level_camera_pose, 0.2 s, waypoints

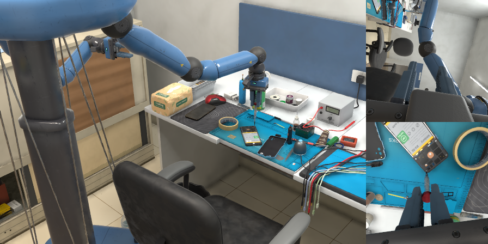R 281 898 1756, 0 100 0, -89 0 45, 16. L -272 677 1884, 86 1 -52, 0 -100 -1, 35. Base. Camera 1774, -2 49 87, 100 4 0
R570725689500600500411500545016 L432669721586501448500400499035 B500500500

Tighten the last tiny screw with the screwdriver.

R571725689500600500440500580000
